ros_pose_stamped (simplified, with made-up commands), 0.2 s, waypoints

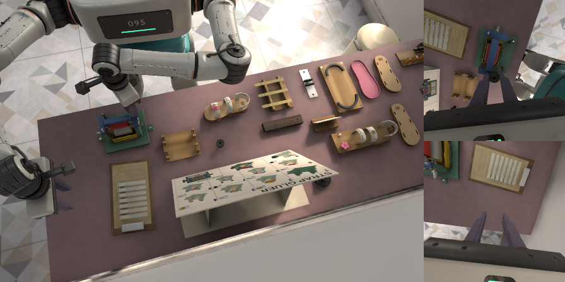R 591 -249 163, 0 0 -100, 100 9 0, 42. L 337 -63 139, 0 0 -100, -89 -46 0, 27. Base. Camera 776 85 999, -32 9 -94, 16 99 4
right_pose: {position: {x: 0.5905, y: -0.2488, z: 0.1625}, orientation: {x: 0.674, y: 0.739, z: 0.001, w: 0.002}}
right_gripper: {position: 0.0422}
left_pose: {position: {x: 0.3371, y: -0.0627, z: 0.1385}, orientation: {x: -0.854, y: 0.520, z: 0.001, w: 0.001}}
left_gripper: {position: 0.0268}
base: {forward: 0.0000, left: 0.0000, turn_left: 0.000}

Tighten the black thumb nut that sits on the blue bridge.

right_pose: {position: {x: 0.5906, y: -0.2489, z: 0.1624}, orientation: {x: 0.674, y: 0.739, z: 0.001, w: 0.002}}
left_pose: {position: {x: 0.3370, y: -0.0629, z: 0.1387}, orientation: {x: -0.858, y: 0.514, z: 0.001, w: 0.001}}
left_gripper: {position: 0.0189}
